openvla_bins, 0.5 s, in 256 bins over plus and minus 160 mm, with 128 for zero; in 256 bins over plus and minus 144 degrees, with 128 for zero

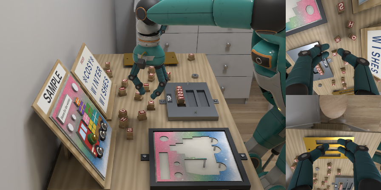R 48 -263 1402, 0 87 49, 100 -5 8, 21, tips 0 -20 146, 12 18 147, -12 19 147. L 16 -11 973, 0 88 48, -94 -16 30, 20, tips 0 19 145, 12 -18 147, -12 -18 147. Base. Camera 1408, -1 -87 -49

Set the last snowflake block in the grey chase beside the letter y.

128 128 128 128 128 128 44 128 128 128 128 128 128 128 128 128 115 149 130 129 111 118 40 128 128 128 128 128 128 128 128 128 128 128 128
